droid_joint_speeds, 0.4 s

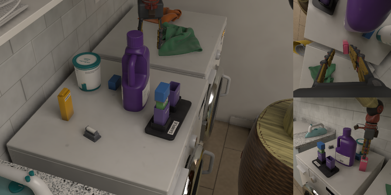R joints 11 29 19 77 0 55 39, 689 -128 160, -1 0 -100, 77 64 -1, 54. Torso joints 249. Camera 30 858 835, 44 -64 -62, -82 -57 0

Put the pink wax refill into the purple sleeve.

[-0.02, 0.08, -0.02, -0.09, 0.00, 0.02, -0.04, 0.59, 0.000]
